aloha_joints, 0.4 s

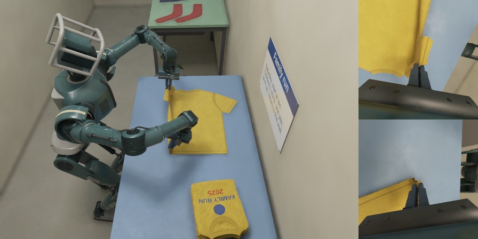R joints 107 29 -119 84 -54 89 -45, 437 -166 828, -43 0 -90, -90 0 43, 5. L joints 104 46 -93 107 106 -96 -29, 417 183 907, -9 0 -100, -100 1 9, 3. Torso joints 260. Base. Camera 511 -1020 1906, -2 69 -72, 100 1 -3
[1.811, 0.796, -1.617, 1.863, 1.847, -1.681, -0.507, 0.03, 1.861, 0.511, -2.082, 1.462, -0.941, 1.556, -0.787, 0.04, 0.260, 0.000, 0.000, 0.000]

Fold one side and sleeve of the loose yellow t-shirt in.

[1.783, 0.738, -1.661, 1.724, 1.874, -1.680, -0.583, 0.00, 1.837, 0.480, -2.077, 1.390, -0.916, 1.599, -0.817, 0.06, 0.260, 0.000, 0.000, 0.000]
